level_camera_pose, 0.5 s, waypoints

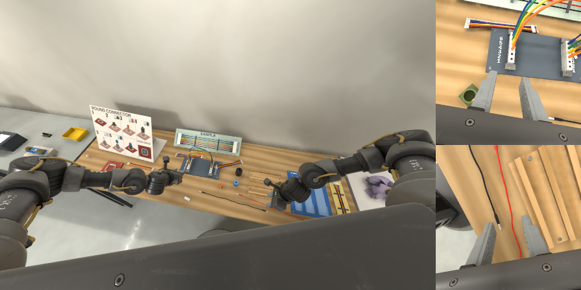R 252 740 206, -19 98 8, 37 0 93, 38. L -209 714 351, 17 77 62, 96 1 -28, 33. Base. Camera 830, 0 80 59, 100 0 0
R563685301481598508537500593038 L448679338517577562596501472033 B500500500

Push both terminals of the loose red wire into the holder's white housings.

R566688300481598508538500593038
